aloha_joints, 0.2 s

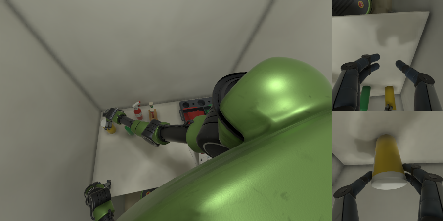R joints -21 32 46 -18 -31 -114, 707 55 926, 19 47 -86, -93 38 0, 62, tips 0 -39 145, 12 40 147, -12 41 147. L joints 0 -33 113 -39 -44 -100, 348 254 892, 30 -11 -95, 58 81 10, 34, tips 0 26 146, 12 -25 146, -12 -25 147. Torso joints 789. Base. Head -38 57. Camera 88 -42 1781, 42 -34 -84, -62 -78 0
[-0.003, -0.576, 1.965, -0.682, -0.771, -1.743, 0.27, 0.000, 0.026, 0.146, 0.012, -0.025, 0.146, -0.012, -0.025, 0.147, -0.364, 0.551, 0.802, -0.306, -0.538, -1.995, 0.49, 0.000, -0.039, 0.145, 0.012, 0.040, 0.147, -0.012, 0.041, 0.147, 0.789, 0.000, 0.000, 0.000, -0.669, 1.001]

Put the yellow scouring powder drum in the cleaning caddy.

[-0.003, -0.576, 1.965, -0.682, -0.771, -1.742, 0.27, 0.000, 0.027, 0.145, 0.012, -0.025, 0.147, -0.012, -0.025, 0.146, -0.365, 0.532, 0.863, -0.299, -0.578, -2.007, 0.37, 0.000, -0.005, 0.135, 0.012, 0.010, 0.140, -0.012, 0.010, 0.140, 0.789, 0.000, 0.000, 0.000, -0.669, 1.001]
